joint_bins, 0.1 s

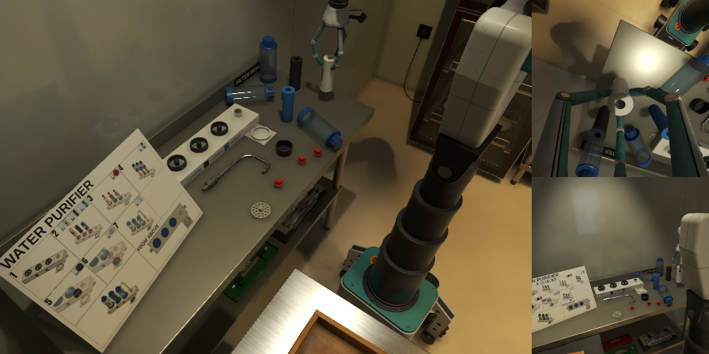R joints 82 54 -95 112 81 -81 -31, 542 -251 160, 0 0 -100, 0 100 0, 38, tips 0 -25 199, 22 13 199, -22 13 199. Torso joints 460. Base. Camera -101 769 884, 45 -49 -74, -73 -68 0

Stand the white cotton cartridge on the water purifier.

134 129 133 130 135 120 128 34 128 128 128 128 128 128 128 128 128 128 128 128 128
